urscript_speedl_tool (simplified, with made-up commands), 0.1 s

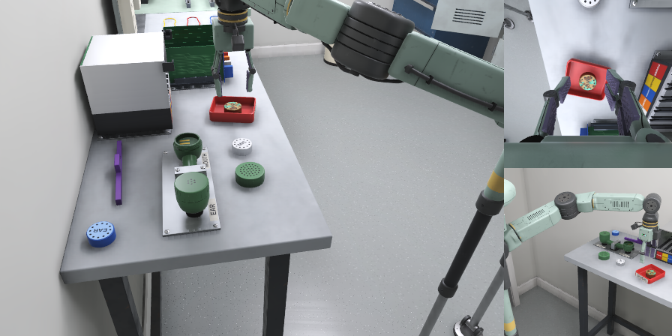R -41 419 886, -1 100 0, -99 -1 -17, 60. Base. Camera 514, 0 60 80, 100 0 0

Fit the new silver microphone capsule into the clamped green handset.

speedl(in_tool([0.232, 0.003, 0.028, 0.01, 0.01, 0.07]), a=5)
rq_move(128)
set_base([0.000, 0.000, 0.00])
